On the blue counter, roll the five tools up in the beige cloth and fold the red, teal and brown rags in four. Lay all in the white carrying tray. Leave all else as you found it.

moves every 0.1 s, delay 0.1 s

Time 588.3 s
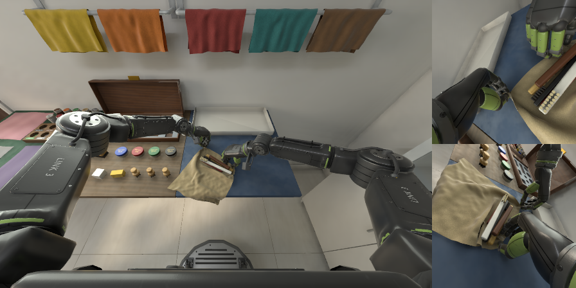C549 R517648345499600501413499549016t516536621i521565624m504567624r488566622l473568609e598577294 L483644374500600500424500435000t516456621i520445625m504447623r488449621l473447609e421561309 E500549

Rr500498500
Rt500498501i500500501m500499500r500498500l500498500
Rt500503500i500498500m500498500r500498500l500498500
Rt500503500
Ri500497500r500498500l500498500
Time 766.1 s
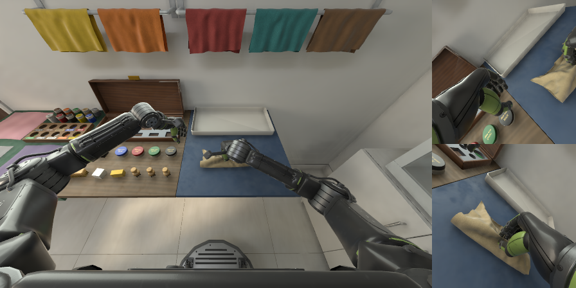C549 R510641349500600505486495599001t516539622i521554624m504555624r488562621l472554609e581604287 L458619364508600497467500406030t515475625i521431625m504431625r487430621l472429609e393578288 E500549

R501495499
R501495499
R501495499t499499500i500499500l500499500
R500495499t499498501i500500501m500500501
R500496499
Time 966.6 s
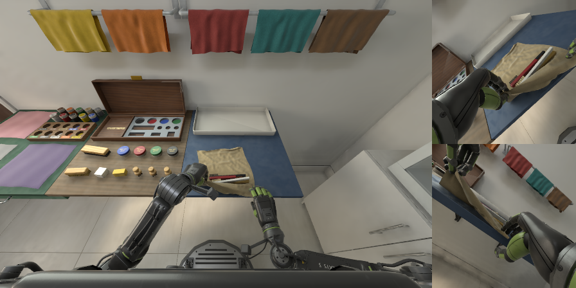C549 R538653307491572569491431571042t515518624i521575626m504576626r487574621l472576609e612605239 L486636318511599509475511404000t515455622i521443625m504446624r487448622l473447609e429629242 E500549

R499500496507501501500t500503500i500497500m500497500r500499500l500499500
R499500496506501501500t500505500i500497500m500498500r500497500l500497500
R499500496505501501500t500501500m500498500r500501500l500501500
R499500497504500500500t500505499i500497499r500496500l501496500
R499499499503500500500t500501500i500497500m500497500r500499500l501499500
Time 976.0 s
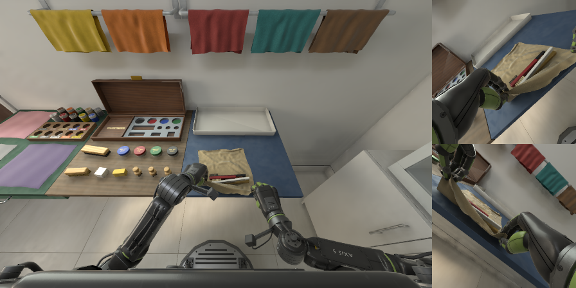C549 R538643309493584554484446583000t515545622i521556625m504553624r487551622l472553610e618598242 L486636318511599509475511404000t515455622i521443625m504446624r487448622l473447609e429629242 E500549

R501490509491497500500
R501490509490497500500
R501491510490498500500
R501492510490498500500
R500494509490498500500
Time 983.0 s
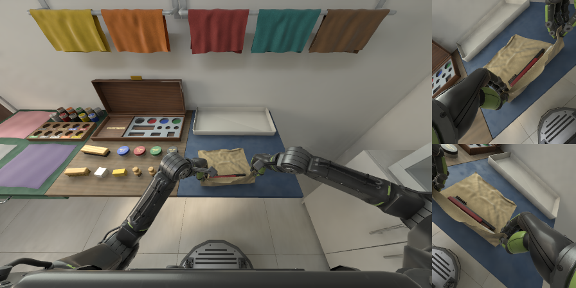C549 R541636326488598483477514596000t515545622i521556625m504553624r487551622l472553610e618583269 L486636322512598483475487404000t515455622i521443625m504446624r487448622l473447609e429626257 E500549

R499500505490500500500 L499500504490500500500e498492520
R499500505490500500500 L499500504490500500500e497490520
R500501505490500501500 L498501504490500499500e500492517
R500501505490500501500 L499502504490500499500e503494514
R500502504489500500500 L499502504489500500500e501492515
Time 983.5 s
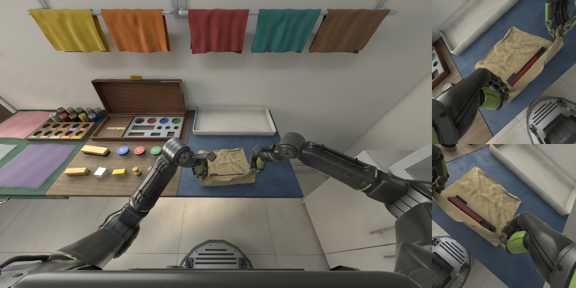C549 R541637328486592464476532592000t515545622i521556625m504553624r487551622l472553610e614583275 L486636323513592464475468409000t515455622i521443625m504446624r487448622l473447609e428622268 E500549

R499502504490500500500 L499502504490499500500e497490516
R499502504490501500500 L499502503490499499500e498491514
R499502504490501500500t502512495 L499502503490500499500e499491514
R499502504490500501500 L499502503490500499500e497489516
R500503504490500501500 L499502503490499500500e495488516
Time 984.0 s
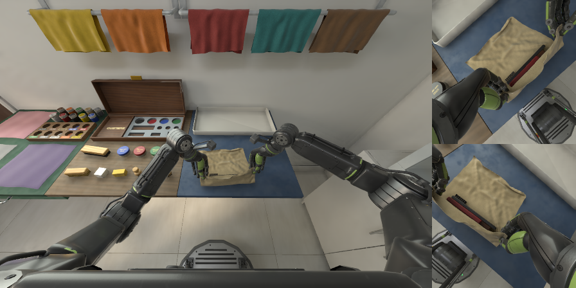C549 R541639330485583447477550584000t515545622i521556625m504553624r487551622l472553610e609584281 L486638325514583446475451417000t515455622i521443625m504446624r487448622l473447609e428617275 E500549

R500503504489500500500 L499502503490499500500e496488516
R500502503490500500500 L499502503490500499500e496487515
R499502503491500500500 L499503502490500499500e496488514
R499502502493500500500 L499501502492499500500
R499501501494501500500 L499501501495499500500e499493508
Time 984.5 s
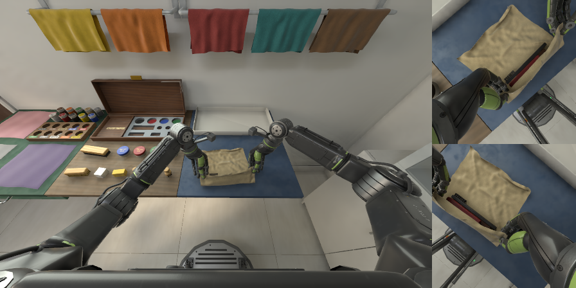C549 R541640332484571432476564573000t515545622i521556625m504553624r487551622l472553610e602585287 L486639326515571432476436428000t515455622i521443625m504446624r487448622l473447609e425610283 E500549

R500499500
L499499499499500500500
hold
hold
hold
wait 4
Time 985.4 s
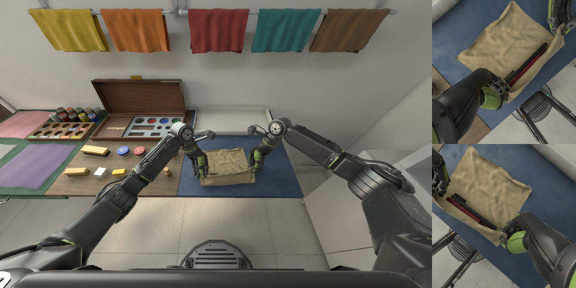C549 R541640332484569429477567570000t515545622i521556625m504553624r487551622l472553610e601585288 L486639326515569429476433430000t515455622i521443625m504446624r487448622l473447609e425609285 E500549

hold
hold
hold
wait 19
R500500500497500500500 L499500500498500500500
R500501501494500500500 L499501502494500500500e501492508
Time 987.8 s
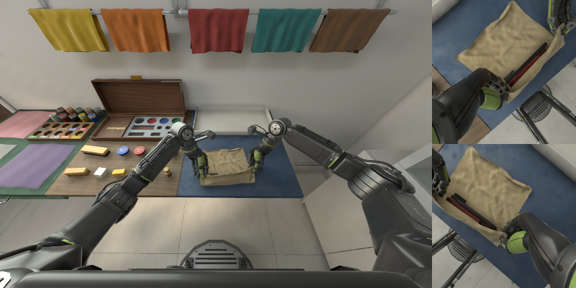C549 R541640332484568429477567570000t515545622i521556625m504553624r487551622l472553610e601585288 L486639326515568429476433430000t515455622i521443625m504446624r487448622l473447609e425609285 E500549

R500501502492500500500 L499501504492500500500e501488512
R500501502491499500500 L498502504491500500500e504489512
R499501501490499500500 L499502503490500500500e506489512
R500501501491500500500 L499501503491500500500e505487513
R500501501492500500500 L498501503493500500500
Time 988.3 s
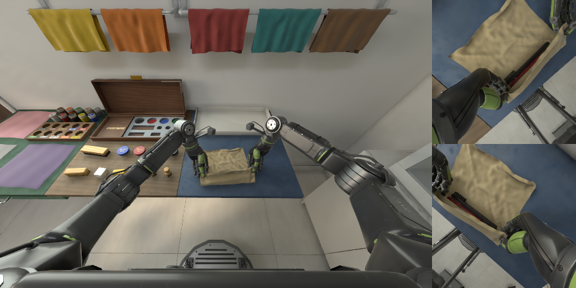C549 R541641333484555418476578558000t515545622i521556625m504553624r487551622l472553610e594586293 L486640328515556418476422442000t515455622i521444625m504446624r487448622l473447609e427604291 E500549

R500501500494500500500 L498500502494500500500
L499500500
R500499499
hold
hold
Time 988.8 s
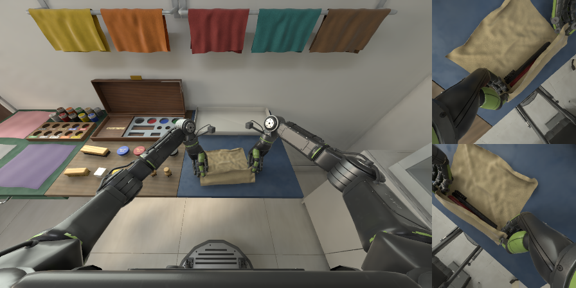C549 R541642333483550415476582552000t515546622i521556625m504553624r487551622l472553610e590586295 L485640329515550414476418448000t515455622i521443625m504446624r487448622l473447609e429601294 E500549

hold
hold
R500499499
R501499499
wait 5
R500498498 L499498499
R500497498t502508497i499492497m500499500r500501500l500501500 L499497498t501492497i499508497m500502499r500499500l499499500
R500497498t501499500i499497499m500502501r500505500l500504500 L498497498t500501500i499503499m500499500r500496500l499495500
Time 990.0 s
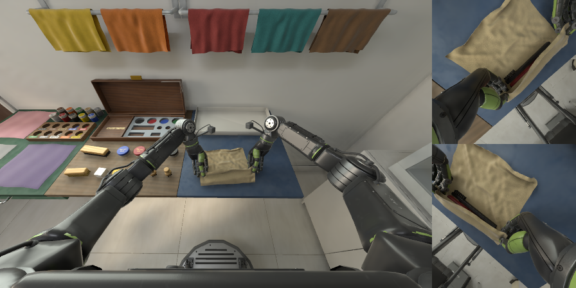C549 R541642333484550415476582552000t515546622i522556625m504553624r487551622l472553610e591586295 L485640329515550415476418448000t515455622i521443625m504446624r487448622l473447609e429601294 E500549

R501497497t500488502i499505500m500508501r500510500l500507500 L498497497t500512502i500496500m500493501r500490500l499492500
R501496497t500486502i500506500m500509501r500510500l500509500 Lt500514503i500494500m500492501r500492499l499491500
Rt500487502i500507501r500507500l501506500 L499497498t500513502i500493500r500493500l500493500e497496502
R500497498i500505500m500505500r500505500l501507500 L499497498m500496500r500495500l501494500e496496503
R500497498t500496500i500504500r500504500l500505500 L499497499t500504500i500497500m500497500r500495500l501495500
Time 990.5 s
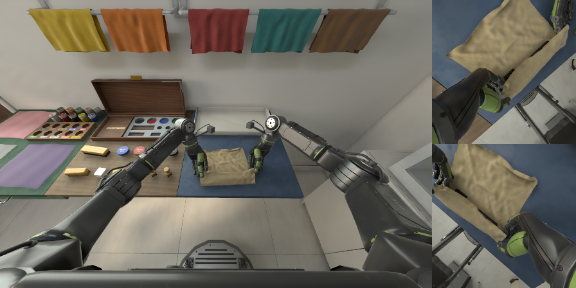C549 R542640332484550415476582552015t515532624i521562625m504562625r487562622l472563610e592586295 L485639328515550415476418448015t515468624i521438625m504438625r487439621l472437609e428601294 E500549

R500497499t500498500i500502500 L499498499
R500498501501500500500t500498500i500502500m500502500r500502500l500502500 L498498501501500500500t500502500i500498500m500498500r500498500l500498500
R502499503502500499500 L497498502502500500500
R502498504503499499500i500501500r500501500l500502500 L497498504503500500500t500502500i500498500m500498500r500499500l500499500
R503498505504499500500t500499500m500501500r500501500 L496499505504501500500m500499500
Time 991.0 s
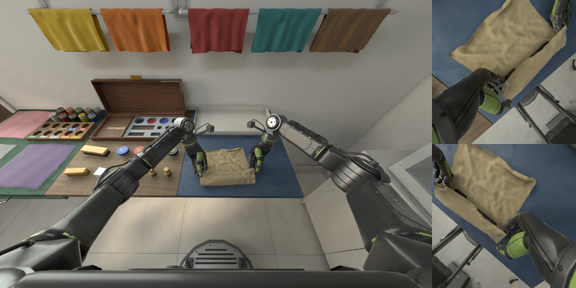C549 R543640333484551415477581553023t515528624i521566625m504566625r487566622l473568610e592585294 L484638329515551415476419447023t515472624i521434625m504434625r487434621l473432609e426600294 E500549

R503498505504499500500t500499500i500501500r500501500 L496499506504501500500m500499500r500499500l500499500
R503498506505500499500r500501500 L497498506505501501500r500499500
R502498506505500499500t500498500i500501500m500501500r500501500l500501500 L497498506506501501500t500501500i500499500m500499500r500498500l500498500
R501496505507499500500 L497496505507501500500
R501494505508499500500i500501500m500502500r500501500l500501500 L497494505508500500500t500502500m500499500
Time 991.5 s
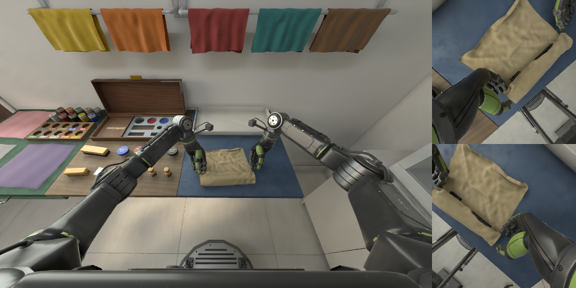C549 R544640337485558420477577559026t515527624i521567625m504567625r487568622l472570610e593584294 L482638333513558420476423440026t515473624i521433625m504433625r487432621l473430609e425599294 E500549

R501493506510499499500 L497493506510500501500
R500491506512499499500t500499500i500501500r500501500l500501500 L497492506512501501500i500499500m500499500r500499500
R500490506513499499500i500501500 L498491506512501500500
R500491505512500499500r500501500l500501500e511493495 L498491505512501500500t500501500m500499500l499499500
R500492504510500499500 L498492504511501501500
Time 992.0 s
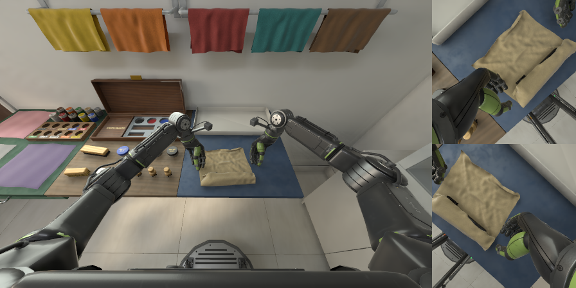C549 R545637341488573432476564573029t515525624i521568625m504569625r487569622l472571610e598582292 L481636337512573432476436427029t515475624i521431625m504431625r487430621l473429609e421598293 E500549

R500493503508499499500 L498493503508501501500
R500496501505499500500 L499496501504500500500
R500498500502500500500
hold
hold
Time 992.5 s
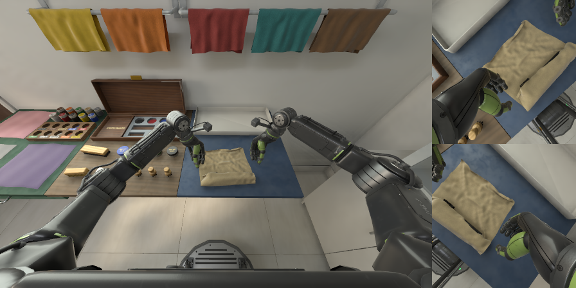C549 R545635343489581442476555580029t515525624i521569625m504569625r487570622l472571610e602580290 L481634339510581442476445420030t515476624i521431625m504431625r487430621l472428609e418598292 E500549

R497499503503500499500t500499500i500501500m500502500r500501500l500502500 L499499504504501500500t500501500i500499500m500499500r500499500l500499500
R494499508507499499500 L498499510508501501500
R491498512510499499500t500499500i500501500 L497499514510501501500i500499500
R490498515512499499500 L498499516512501501500
R489498516514498499500 L498499518513502501500
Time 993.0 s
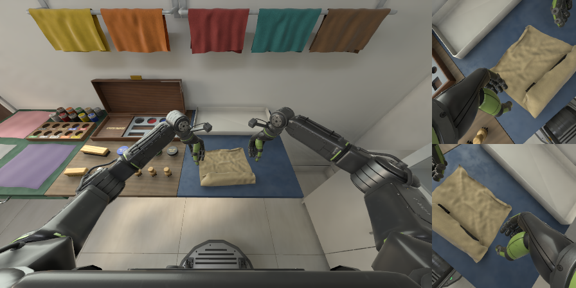C549 R543635348491587451476546586031t515524624i521570625m504571625r487571622l472573610e601581291 L480634344509587451475455414032t515476624i521430625m504430625r487429621l472427609e417598292 E500549

R489499516514498498500 L498499518513502502500
R489499515513499498500 L498500516513501502500
R490499514512499499500 L499500514513501501500
R491500513511499499500 L499502512511501501500
R492502512510500498500 L500503511510501501500
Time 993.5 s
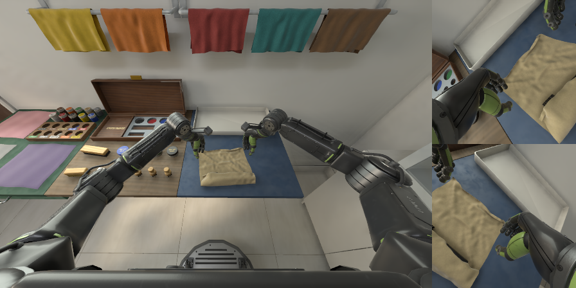C549 R538635358495596473474525593032t515524624i521570625m504571625r487571622l472573610e599582292 L479635355505596473474475407032t515476624i521430625m504430625r487429621l472427609e416598292 E500549

R492505511510500498500 L501505510510501501500
R493507511510499499500 L501507510510501501500
R493507511509499499500 L500508509510501501500
R493508510508499498500 L500508509510501501500
R493509509508500498500 L500508508509500501500
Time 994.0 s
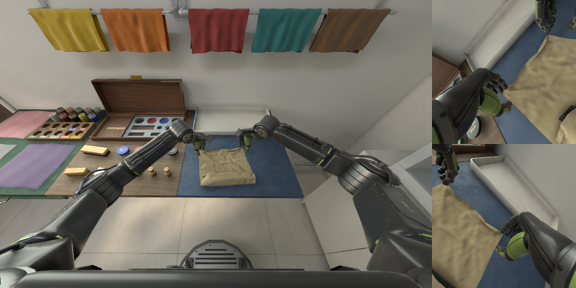C549 R534639365498599490474509596032t515524624i521570625m504571625r487571622l472573610e596585292 L479639361502600491472492404032t515476624i521430625m504430625r487429621l472427609e416600290 E500549

R494508508508500499500 L500508506507500501500
R495506506506499499500 L501506505506500501500
R497504504504500499500 L501504504505501500500
R499501502503500500500
L499500499501500500500
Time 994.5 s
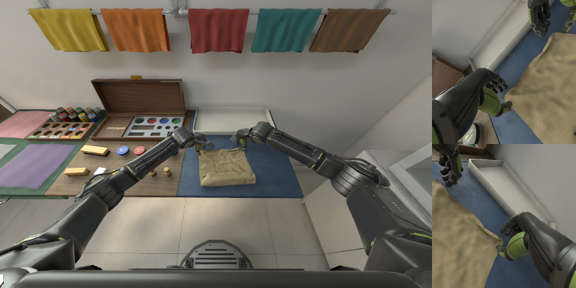C549 R531643369500600501473499596032t515524624i521570625m504571625r487571622l472573610e593588292 L480642365501600502471503404032t515476624i521430625m504430625r487429621l472427609e416602288 E500549

R500499499
L500499499
hold
R499501499 L501501500
R499504500 L503503499
R499505500 L503504499
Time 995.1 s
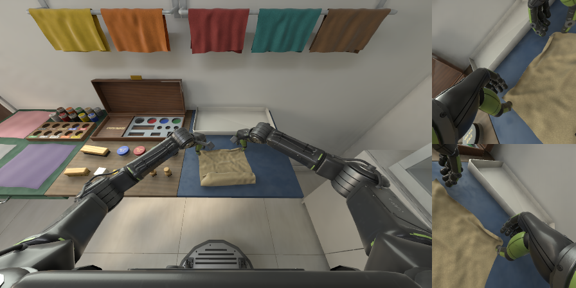C549 R531643370500600501473499596032t515524624i521570625m504571625r487571622l472573610e593588292 L480643366501600503472503404032t515476624i521430625m504430625r487429621l472427609e416603288 E500549

R499505500 L503503499
R499505499 L501503499
R499504499 L500503499
R500502499 L499503499
R500502499 L500502499
